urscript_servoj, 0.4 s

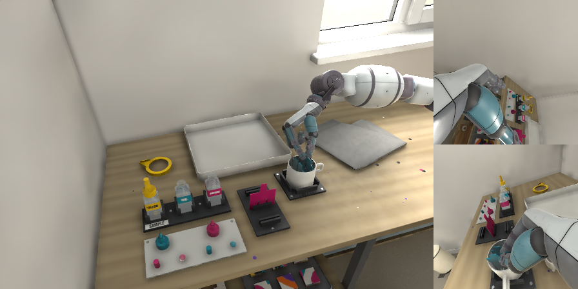R joints -23 90 76 105 129 -60 20, 675 -418 105, -17 72 -67, 99 13 -11, 0, tips 21 47 152, 25 64 155, 9 55 80. L joints 105 70 -12 134 88 -73 133, 618 212 356, 35 -92 -18, -82 -39 43, 119, tips 21 13 152, 30 -130 154, 6 -130 154. Torso joints 150. Base. Camera 821 304 670, 14 -79 -59, -99 -13 -6
servoj([-0.4038, 1.5711, 1.3325, 1.8395, 2.2442, -1.0408, 0.3522]) # right
rq_move(255) # right
set_thumb([0.021, 0.047, 0.152]) # right
set_index([0.025, 0.064, 0.155]) # right
set_middle([0.009, 0.055, 0.080]) # right
servoj([1.8289, 1.2267, -0.2171, 2.3368, 1.5446, -1.2809, 2.3187]) # left
rq_move(0) # left
set_thumb([0.021, 0.013, 0.152]) # left
set_index([0.030, -0.130, 0.154]) # left
set_middle([0.006, -0.130, 0.154]) # left
set_torso([0.150])
set_base([0.000, 0.000, 0.0000])

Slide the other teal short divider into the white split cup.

servoj([-0.4113, 1.5651, 1.3164, 1.8449, 2.2432, -1.0225, 0.3364]) # right
set_thumb([0.023, 0.059, 0.148]) # right
set_index([0.027, 0.052, 0.150]) # right
set_base([0.000, 0.000, 0.0001])
